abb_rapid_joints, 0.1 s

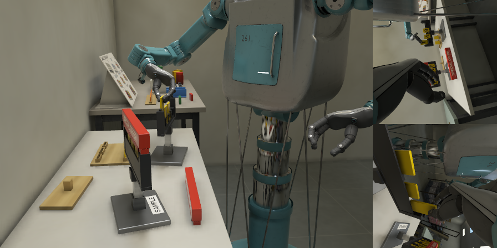R joints 14 52 -21 109 108 -72 -134, 370 -190 1004, 50 57 -65, -74 67 2, 1, tips 14 40 124, 21 56 125, 4 56 126. L joints -19 94 -63 121 70 52 -84, 236 342 944, 82 4 -58, -17 97 -17, 33, tips 15 -23 124, 21 -71 125, 4 -71 125. Torso joints 420. Base. Camera 968 765 1216, -57 -78 -26, -80 59 -1
T_ROB_R: MoveAbsJ [13.5,52.3,-21.3,108.6,108.0,-71.9,-134.3], vmax, fine, tool0;
T_ROB_R: g_MoveTo 1.2;
T_ROB_R: Set_thumb [14.4,39.8,124.4];
T_ROB_R: Set_index [20.9,55.7,125.2];
T_ROB_R: Set_middle [3.8,56.2,125.5];
T_ROB_L: MoveAbsJ [-18.8,93.7,-63.2,121.0,69.5,51.7,-84.2], vmax, fine, tool0;
T_ROB_L: g_MoveTo 33.4;
T_ROB_L: Set_thumb [15.3,-22.8,124.3];
T_ROB_L: Set_index [20.7,-71.0,125.2];
T_ROB_L: Set_middle [3.8,-71.3,125.4];
Set_torso [420.2];
Set_base [0.0,0.0,0.0];

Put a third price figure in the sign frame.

T_ROB_R: MoveAbsJ [13.2,52.0,-21.5,107.9,107.7,-71.8,-135.2], vmax, fine, tool0;
T_ROB_R: g_MoveTo 0.0;
T_ROB_R: Set_thumb [14.7,53.1,119.5];
T_ROB_R: Set_index [20.4,47.2,122.1];
T_ROB_R: Set_middle [4.1,51.1,123.4];
T_ROB_L: g_MoveTo 33.7;
T_ROB_L: Set_thumb [15.5,-22.9,124.3];
T_ROB_L: Set_index [20.7,-70.8,125.2];
T_ROB_L: Set_middle [3.8,-71.5,125.3];
Set_base [0.1,0.1,0.0];
